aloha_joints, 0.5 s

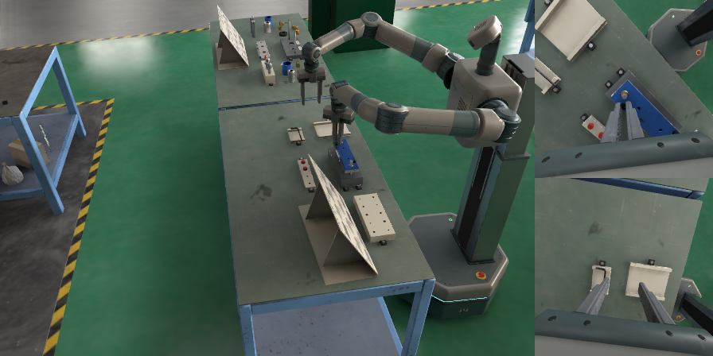R joints 113 43 -118 80 -71 82 -61, 691 -359 163, 0 0 -100, -100 -5 0, 67. L joints 101 5 -102 82 -77 81 -49, 617 -71 116, 0 0 -100, -83 55 0, 11. Torso joints 678. Base. Camera 1010 1671 1360, -3 -78 -63, -100 8 -5
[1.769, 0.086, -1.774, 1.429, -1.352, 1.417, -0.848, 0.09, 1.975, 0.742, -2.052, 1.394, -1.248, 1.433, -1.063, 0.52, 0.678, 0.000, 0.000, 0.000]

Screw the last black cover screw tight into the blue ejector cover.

[1.802, 0.085, -1.748, 1.417, -1.321, 1.455, -0.874, 0.20, 1.975, 0.742, -2.052, 1.394, -1.248, 1.433, -1.063, 0.52, 0.678, 0.000, 0.000, 0.000]
